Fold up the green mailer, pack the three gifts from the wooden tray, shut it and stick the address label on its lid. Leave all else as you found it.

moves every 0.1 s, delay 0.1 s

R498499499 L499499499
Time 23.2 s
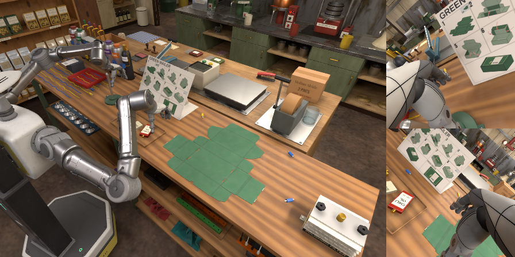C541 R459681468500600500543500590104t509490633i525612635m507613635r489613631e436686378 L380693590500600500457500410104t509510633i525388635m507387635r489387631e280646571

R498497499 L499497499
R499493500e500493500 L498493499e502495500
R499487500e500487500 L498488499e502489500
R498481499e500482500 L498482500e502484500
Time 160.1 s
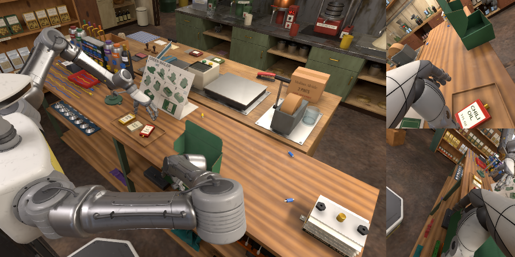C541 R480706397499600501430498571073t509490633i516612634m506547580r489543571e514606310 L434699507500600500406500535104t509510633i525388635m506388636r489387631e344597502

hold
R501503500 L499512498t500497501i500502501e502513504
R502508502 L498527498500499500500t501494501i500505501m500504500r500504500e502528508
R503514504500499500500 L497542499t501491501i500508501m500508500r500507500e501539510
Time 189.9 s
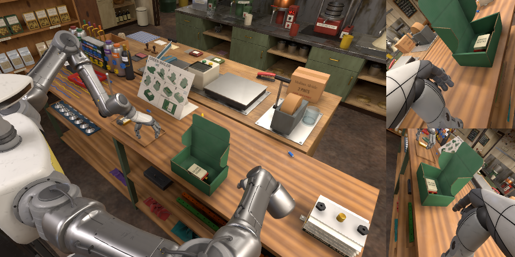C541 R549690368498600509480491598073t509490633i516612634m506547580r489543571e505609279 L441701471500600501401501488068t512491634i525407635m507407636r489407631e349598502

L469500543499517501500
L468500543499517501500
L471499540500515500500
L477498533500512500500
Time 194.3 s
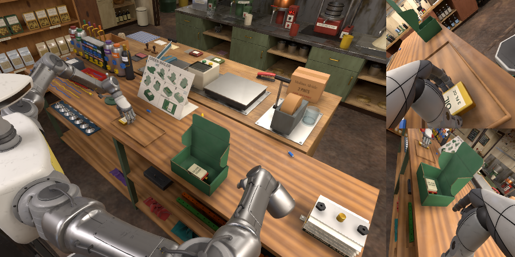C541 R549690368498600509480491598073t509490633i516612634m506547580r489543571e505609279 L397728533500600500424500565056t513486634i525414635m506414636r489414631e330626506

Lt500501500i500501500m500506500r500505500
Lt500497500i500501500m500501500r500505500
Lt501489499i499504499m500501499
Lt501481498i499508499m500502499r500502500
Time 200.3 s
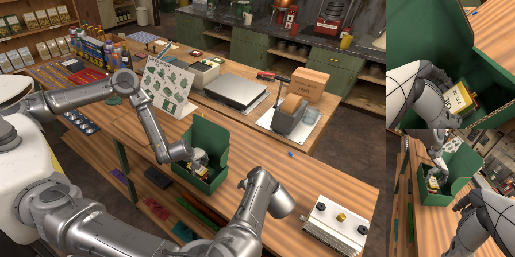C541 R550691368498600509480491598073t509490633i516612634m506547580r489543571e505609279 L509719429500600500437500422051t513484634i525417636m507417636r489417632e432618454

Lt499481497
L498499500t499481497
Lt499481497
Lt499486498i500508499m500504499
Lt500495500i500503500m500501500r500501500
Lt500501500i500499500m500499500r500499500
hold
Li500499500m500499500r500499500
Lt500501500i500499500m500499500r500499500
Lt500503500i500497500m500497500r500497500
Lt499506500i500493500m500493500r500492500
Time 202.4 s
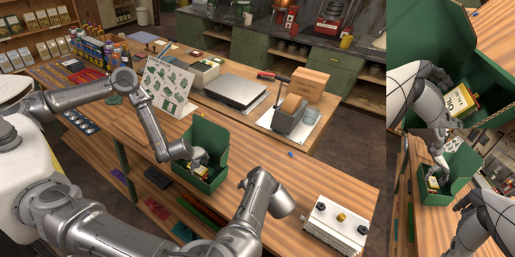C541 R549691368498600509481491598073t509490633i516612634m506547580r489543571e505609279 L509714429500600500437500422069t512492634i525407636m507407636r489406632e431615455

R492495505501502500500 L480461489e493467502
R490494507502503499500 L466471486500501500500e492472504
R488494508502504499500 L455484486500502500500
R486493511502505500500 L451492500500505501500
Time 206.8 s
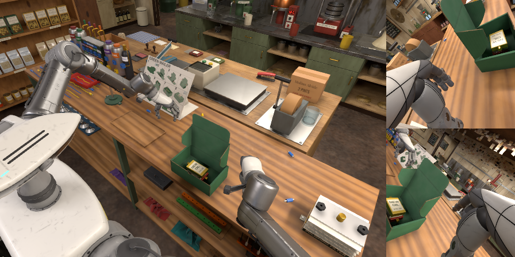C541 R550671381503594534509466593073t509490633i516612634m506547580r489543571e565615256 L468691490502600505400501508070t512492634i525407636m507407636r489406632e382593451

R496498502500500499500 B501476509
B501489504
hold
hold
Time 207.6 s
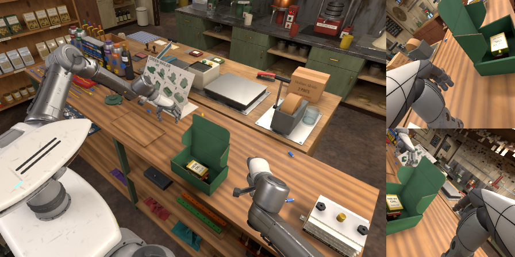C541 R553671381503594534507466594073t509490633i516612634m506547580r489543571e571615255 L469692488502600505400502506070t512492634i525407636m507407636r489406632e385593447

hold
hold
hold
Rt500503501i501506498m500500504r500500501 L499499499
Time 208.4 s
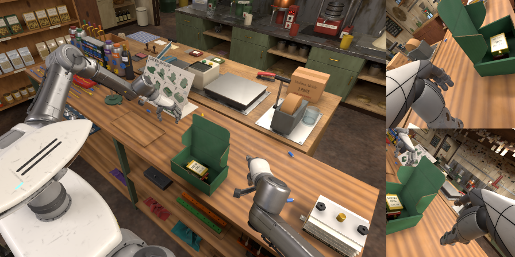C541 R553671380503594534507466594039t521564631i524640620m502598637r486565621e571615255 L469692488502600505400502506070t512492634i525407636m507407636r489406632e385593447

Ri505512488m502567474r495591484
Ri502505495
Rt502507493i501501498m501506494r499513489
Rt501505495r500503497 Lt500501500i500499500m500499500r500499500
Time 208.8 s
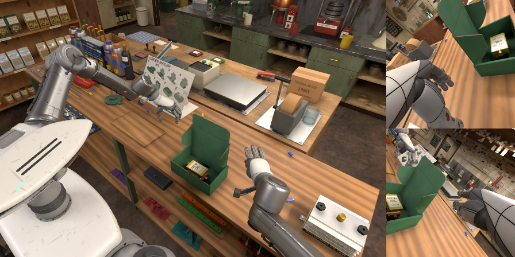C541 R553671380503594534507466594041t529600605i528651610m504664612r481655607e571615255 L469692488502600505400502506070t512492634i525407636m507407636r489406632e385593447

R491497505501501501500i500500499 L502499499500501500500t499504500i500495500m500495500r500495500
R480495514502502503500i500506493 L505500499500503500500t499507500i500492500m500492500r500492500
R469492523504503504500 L509501499500505500500t498510500i499490500m500490500r500490500e510510504
R461490530505504505500 L513501499500507500500t498511500i499490500m500489500r500489500e510514505
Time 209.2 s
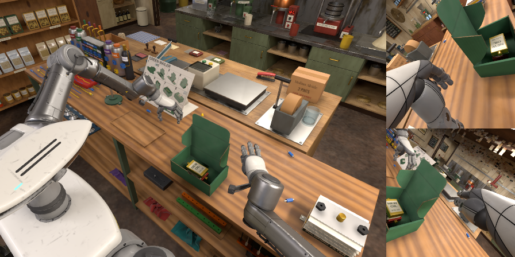C541 R546669386500593537511463592038t530605601i528652609m504666610r481656605e574619261 L472692487502600505401502510085t510500634i525398636m507398636r489398632e387594448

R457489533505504506500 L515502498500508500500t498510499i500491499m500489499r500490500e514516505
R457489534505504506500i500500499 L517502497500509500500t499506499i500493499r500493500e516517505
R459492537504504504500 L518501497500510500500e518518505
R463495541503505503500i500500499 L519500497500510501500i500499500e519519504
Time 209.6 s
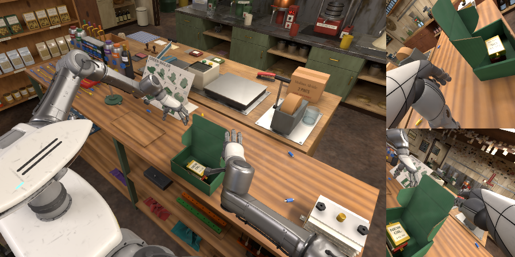C541 R528665401495590543520459589037t530605601i528650610m505666610r481656605e577628284 L479693487502600505403501523104t509510633i525387635m507388635r488387632e392600450

R468501545502505501500i501505494 L519502497501510501500e520521504
R473505548501504500500 L520502496501510500500e522520503
R476508547500504499500i501505494 L521502494500509501500e525520502
R478509544500504498500 L522502490500508502500e525518500
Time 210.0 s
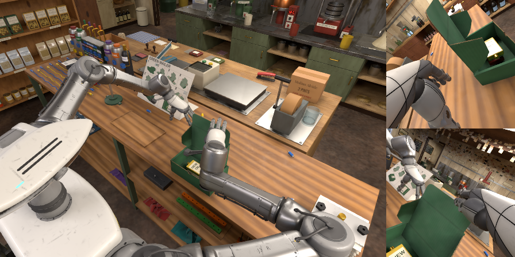C541 R516667421497590543527459587038t530605601i529653608m505666610r481656605e573634312 L488694486501600505407500537104t509510633i525388635m507388635r488387632e400607451

R483513528i500500499 L523501487501506503500e524516499
R490519507501501499500 L521502485502504503500e525510498
R494519492502501498500i500500499 L520501483502502503500
R492517486504500497500i500504494 L519501482502501504500
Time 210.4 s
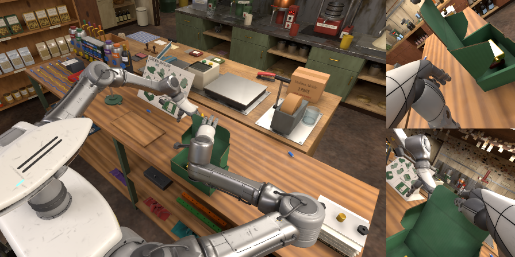C541 R511673428500590544528458586037t530605601i528650611m505666610r481656605e569639322 L496696482498600506410495543104t509510633i525388635m507388635r488387632e407610450

R489515484507500495500 L519502482502501504500
R487516483508500493500m500500499e496526496 L518503483501501504500e522507494
R488520486509500492500e495530496 L518502484501501503500e521508495
R491526489511500490500m500499502r499497503e492537494 L518503484502501503500e523506494
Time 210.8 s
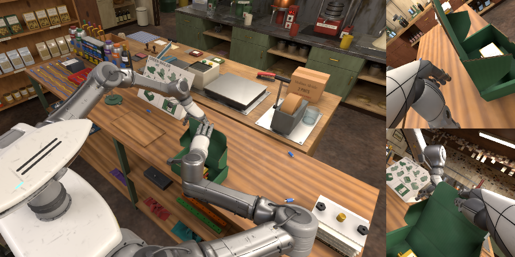C541 R507679422508584554524446581038t530605601i528652609m505667608r482659602e567649320 L504697475492599508411489544104t509510633i525388635m507388635r488387632e416610448

R493531490513500489500i501503496m500499502r499496505e490540492 L519502483502502504500
R494534491513500489500m500496505r499495506e489538491 L519502483502501504500
R496536493511500490500m500496505e489535491 L517503485501501504500e521509493
R498538496509500491500m499495507e489531491 L516503486501501503500e519511493
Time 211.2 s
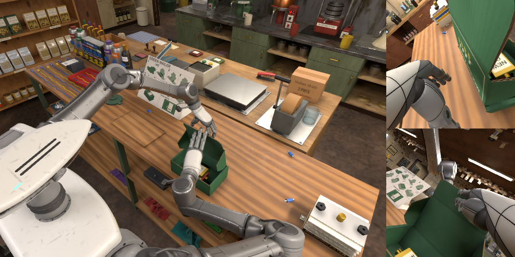C541 R504688418521567571513426566040t530605601i529652609m505671603r481662597e563665318 L512698468487598511412483545104t509510633i525388635m507388635r488387632e425610445

R499539498507500493500m499494508r498492510e490526493 L513503490501501503500
R500535499506500494500m499493508r498491511 L510502492501501502500
R500521498503500497500r499491510 L505500495
R499509498500500499500m499495504r499491510
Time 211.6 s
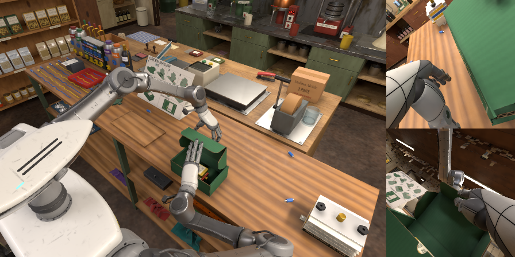C541 R503702418528553580503416555037t530605601i529652609m505665611r481656605e558678314 L517700464483598512414479546104t509510633i525388635m507388635r488387632e431612443

Rm499496503
Rm500501500
Rm501502499
Rm501503498r500497503 L500500499
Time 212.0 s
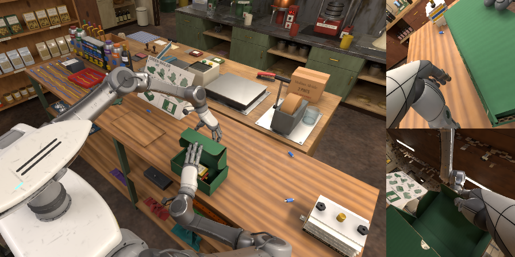C541 R503702417528553580503416555037t530605601i529652609m504664612r480653609e558678314 L517699464483598512414479546104t509510633i525388635m507388635r488387632e431612443

Rm500501498
Rr500498502 L501499497
Rr500499501
hold
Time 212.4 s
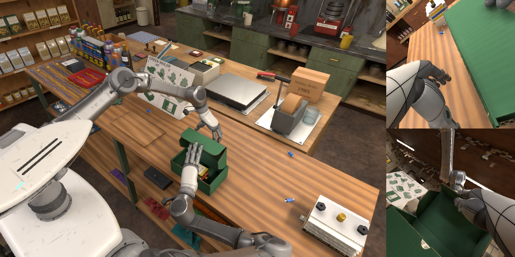C541 R503702417528554580503417555037t530605601i529652609m505665610r481654608e558678314 L517699464483598512414479546104t509510633i525388635m507388635r488387632e432612442

Rr500499501
Rr500499501
R500500499r500499501 L499500499500500501500
R498504496r500499501 L499502495501497504500
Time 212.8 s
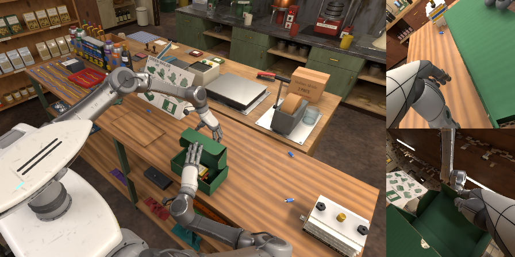C541 R503702417528554579503417555037t530605601i529652609m505665610r481656606e558678314 L517699464483598512414479546104t509510633i525388635m507388635r488387632e432612442

R495509493 L498505489503494508500e512502494
R493512491 L498507485504493511500e516502491
R492513490 L498508483504492512500e521503489
R492515490499500501500 L497508483505492513500e522502487
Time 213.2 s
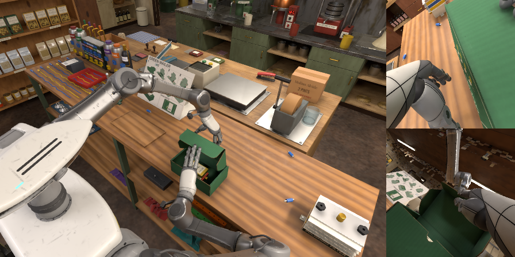C541 R501706414528554579503417555038t530605601i529652609m505665610r481657604e556681313 L516702459468594514414465537104t509510633i525388635m507388635r488387632e438610439

R492516490 L496510482506494513500e522503486
R493515492498500502500m500499502 L495509484507497511500e519502487
R494514494497500503500r499497504 L495507486507499508500e515502490
R496513496494500506500m500499502 L495504490506497503500e506498495
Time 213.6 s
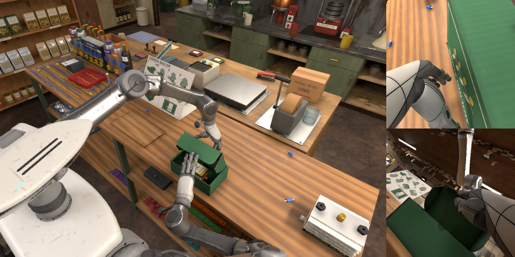C541 R498712411527556578504418557038t530605601i529652609m505666610r481658604e555684311 L514706453454586519418450528104t509510633i525388635m507388635r488387632e444610435

R496512496490500509500m500499501 L495502492505493498500
R495511494487500511500 L495500495504491496500
R492511491486500511500r499496505e502498498 L496500495503491495500
R491510490486500511500r499496505e502497500 L496501494503491495500
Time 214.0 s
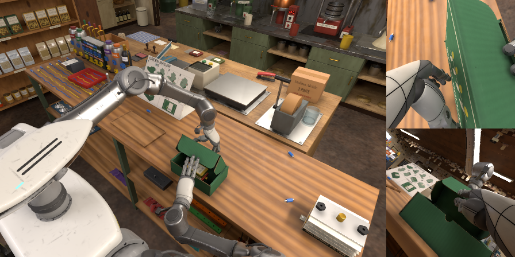C541 R496718408519571568515430570038t530605601i529652609m505666610r481658604e555685309 L513707450454586520414450515104t509510633i525388635m507388635r488387632e444604434

R490509490488500510500e501498500 L496501495503491495500
R493506493492500507500r499494506 L497500496501494496500
Rr500493507 L498499498500497498500
Rr500494505
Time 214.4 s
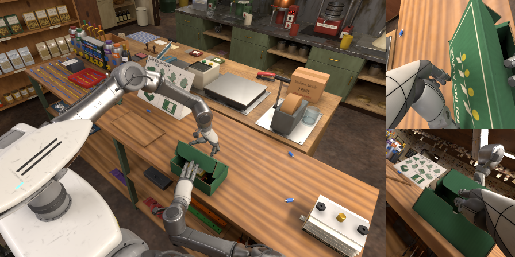C541 R493721404512580559521440577037t530605601i529652609m505665611r481654608e555685309 L512707449456588518411455506104t509510633i525388635m507388635r488387632e443601433

Rr499498501
Rm500501500r499500499
Rr498502498
L499500498e500508503
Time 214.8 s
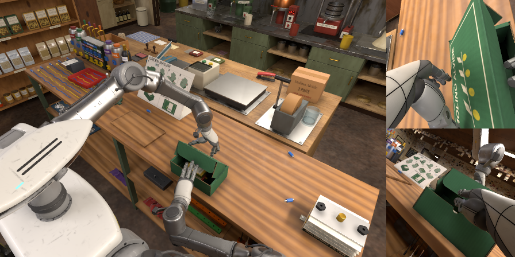C541 R493721405512580559521440577038t530605601i529652609m505666610r481653608e555685309 L512707449456588518411454506104t509511633i525388635m507388635r488387632e443601433

Rr499501499 Le494515509
Le489522514
Rr499500500 Lt500497501e486525515
Le488528514
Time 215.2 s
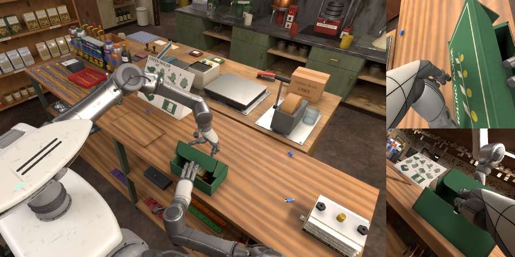C541 R493721405512580559521440577038t530605601i529652609m505666610r480656606e555685309 L512707449456588518411454506104t508512632i525388635m507388635r488387632e439607438

Rr500500501 Le487529513
Rm500497503r500500501 Lt501496501e490530511
Le489532510
Rm500498501r500498502 Le489534509
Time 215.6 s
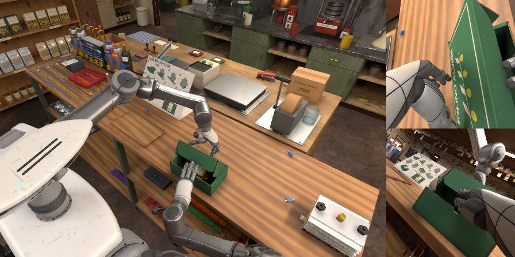C541 R493721405512580559521440577037t530605601i529652609m505665611r480656606e555685309 L512707449456588518411454506104t509512632i525388635m507388635r488387632e435615441

Rm500501498r501497503 Lt501495501e491534507
Rr501498502e501498502 Le492534504
R499501499r500500499 L498501499e492532503
R497503496497499502500r500501498 L496501498501498498500e493521503
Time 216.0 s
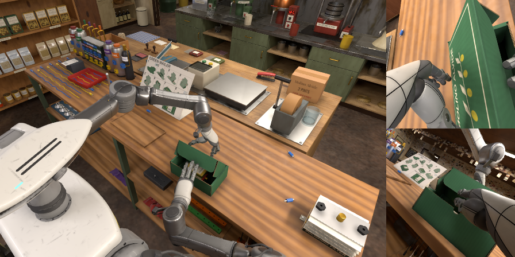C541 R493721405512580559521440577038t530605601i529652609m505666610r481655607e555685309 L512707449456588518411454506104t509511632i525388635m507388635r488387632e430628445

R496505492496499503500r500502497 L495503493501498496500t501495501e489517504
R495507490496499503500m500500501 L496504488500498495500e486542502
R495509491496499503500m500499501 L494503494500496494500t501494502e482567498
R495510494496499502500r500500501 L493503501501494494500e482561495
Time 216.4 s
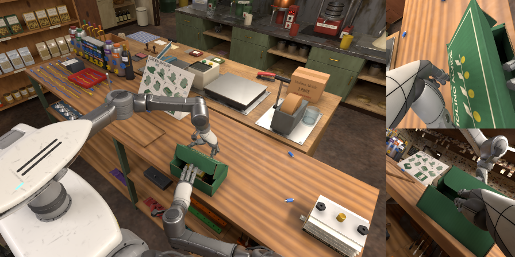C541 R491724401508582556523444579038t530605601i529652609m505666609r481657604e555686307 L512708446460590518409458504104t509511632i525388635m507388635r488387632e426639446

R496512495497499502500 L494504502501494494500t501495501e486543494
R496513496r500499501 L496504499501496494500e489535493
R496512496m499498502 L496504499501496493500e488536492
R495506494m499498503 L496505498501495490500e486546486
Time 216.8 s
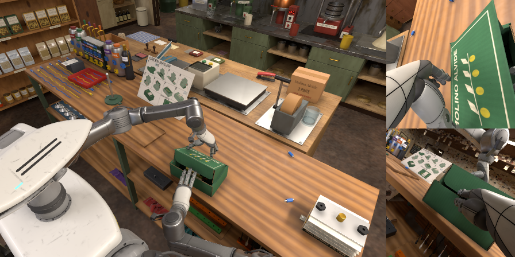C541 R490730399506584554523446581037t530605601i529652609m505665610r481656605e554688305 L510709446467593516406467497104t509509632i525388635m507388635r488387632e418662443

R493500491m499499502 L495507498501493487500e483555480
R492496488 L495508498501492486500e483555476
R491494484m499502498 L495508498501492486500e484552473
R492493483 L496507498501492485500e484547473
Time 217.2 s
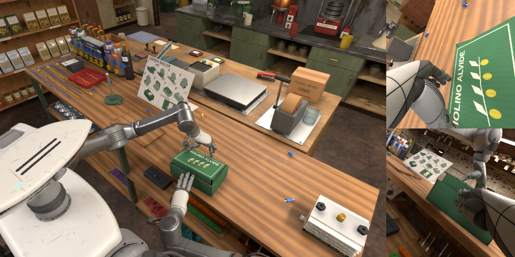C541 R487729394506584554523446581037t530605601i529652609m504664612r481656605e554690303 L510711446483597515402485487104t509509633i525388635m507388635r489387632e412683434

R494494484m500502498 L497507498501493486500e485538475
R496496491m501501499 L497505499501496491500e491523484
R498498497
L499505499500499499500
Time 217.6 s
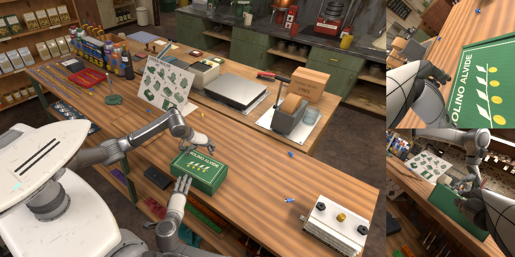C541 R485727390506584554523447581038t530605601i529652609m505666610r481656605e553691302 L510711446494599516402497481104t509509633i525388635m507388635r489387632e409692428

hold
hold
hold
R500500498
R501500498
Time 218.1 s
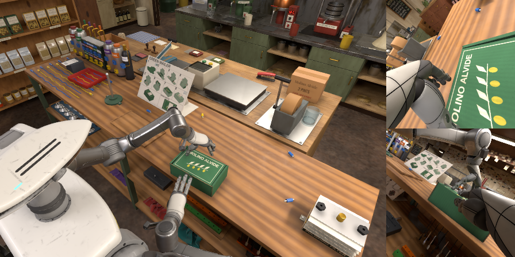C541 R485727390506584553523447581038t530605601i529652609m505666610r481656605e553691302 L510711446493599516402496481104t509509632i525388635m507388635r489387632e409692428

hold
hold
hold
Re496507492
Re489518480
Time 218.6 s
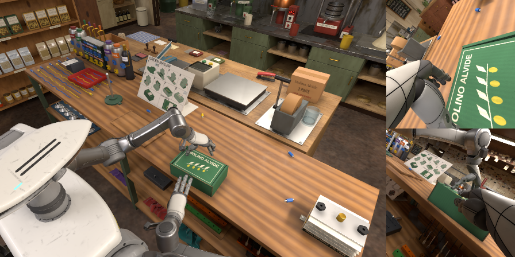C541 R485727390506584553523447581038t530605601i529652609m505666610r481656605e553691300 L510711446493599516402496481104t509509632i525388635m507388635r489387632e409692428

Re484524472
Re480525470
Re477525471
R500499499e477523473 L498503498
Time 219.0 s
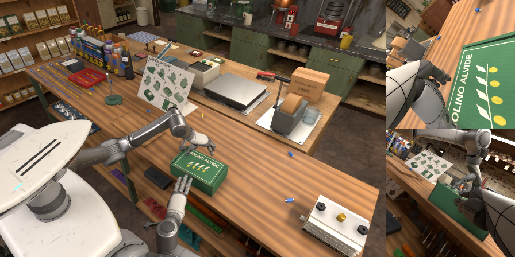C541 R485727390506585553523447582038t530605601i529652609m505666610r481656605e548699291 L510711446493599516402496481104t509509632i525388635m507388635r489387632e409692428

R506495497500499499500e492508480 L499496497500496499500e507511488
R514489496499497499500 L498488497499492500500e516515480
R526483499498495498500 L488478499499495500500t500500501e507509489
R534480503498494498500 L475472503499502499500t499503500e490500503
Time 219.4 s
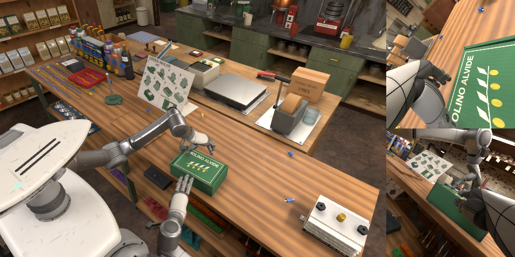C541 R488725389506585552521448583038t530605601i529652609m505666610r481656605e545703282 L510709445492599514403496476102t509506633i525388635m507388635r488387632e412695424

R539478504498494498500 L463472506499510498500t499503500
R542477501497494498500 L457474508500515497500
R543478493497493498500 L456476509500516496500t500501500
R544481486498493498500e527448469 L457477509499516497500
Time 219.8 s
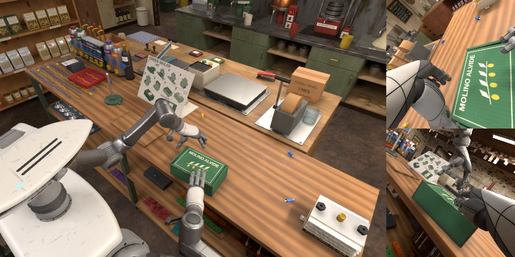C541 R507716390503587549510451587038t530605601i529652609m505666610r481656605e563680276 L495697448498599515401500489104t509510633i525388635m507388635r489387632e400694428

R542486476499494499500e519451459 L465480507499514498500
R540491468500494499500e509456451 L473485505499511498500
R533496462501494500500 L484492502500506499500
R526501459501494500500
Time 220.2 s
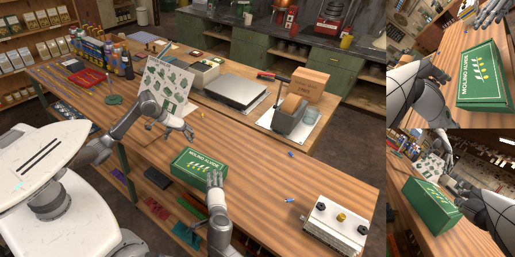C541 R524711380501588548501452588038t530605601i529652609m505666610r481656605e568661256 L482690450505599514400504507104t509510633i525388635m507388635r489387632e391693430

R521504459501495500500
R519505461502495500500
R521505465502495500500
R526505469501495500500
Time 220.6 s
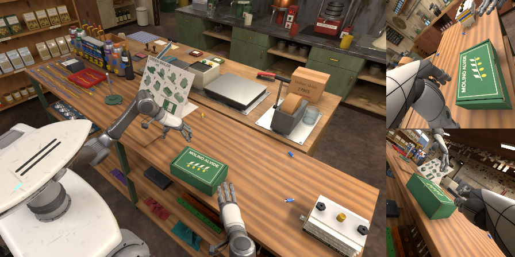C541 R534712363496587550493450586038t530605601i529652609m505666610r481656605e559659234 L482690450505599514400504508104t509510633i525388635m507388635r489387632e391693430

R531505473501495501500 L499499500
R534505475501495501500
R534504477502495500500
R531503479502495500500
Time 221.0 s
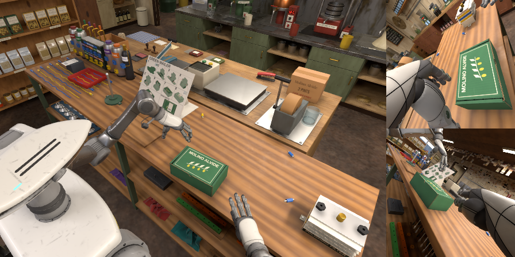C541 R545714353492586551487449585038t530605601i529652609m505666610r481656605e550664223 L482690450505599514400504508104t509510633i525388635m507388635r489387632e391693430

R526503483501496500500e491510495
R520502487500497500500
R511501492500499500500
L498499500
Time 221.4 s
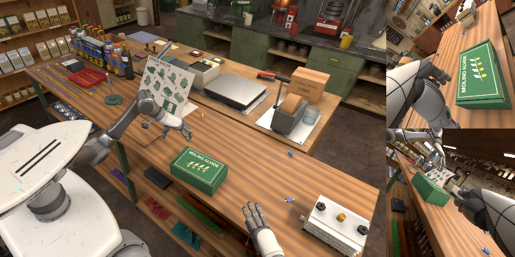C541 R558715345489585552482447583038t530605601i529652609m505666610r481656605e544668219 L482690450505599514400504508104t509510633i525388635m507388635r489387632e391693430

hold
hold
hold
hold
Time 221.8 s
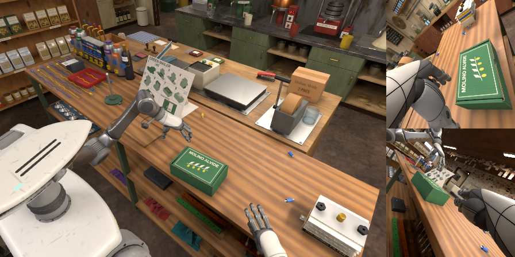C541 R558715345489585552482447583038t530605601i529652609m505666610r481656605e544668219 L482690450505599514400504508104t509510633i525388635m507388635r489387632e391693430

R499499501 L498499500
R498499501
L498499501
hold
L498499500
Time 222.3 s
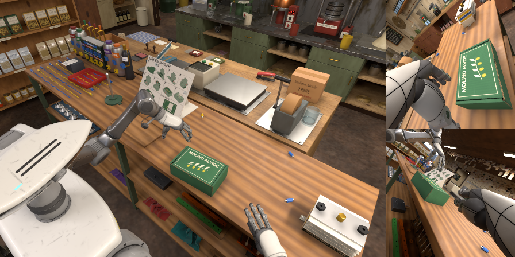C541 R558715345489585552482447583038t530605601i529652609m505666610r481656605e545668220 L481690451505599514400504508104t509510633i525388635m507388635r489387632e391693430

hold
hold
Li498500500m499516499r500506500
Li495500500m498545487r499532497
Li493500499m499559461r500564471
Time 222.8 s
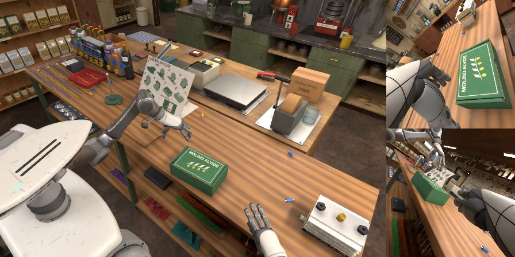C541 R558715345489585552482447583038t530605601i529652609m505666610r481656605e545668220 L481689451505599514400504508095t509510633i522388635m505410632r488400632e391693431

Li494500499m501544454r500557450
Lm501518466r503531450
Lm501504486
Lm501501493r501501490
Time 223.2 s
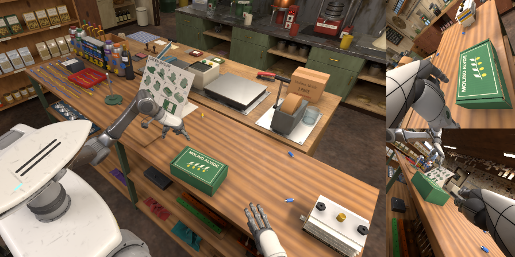C541 R558715345489585552482447583038t530605601i529652609m505666610r481656605e545668220 L481689451505599514400504508073t509510633i517388634m506453585r489457577e391693431

Lm500500495r500499495
Lr500499496
L499500499499501500500
L499500497499503499500
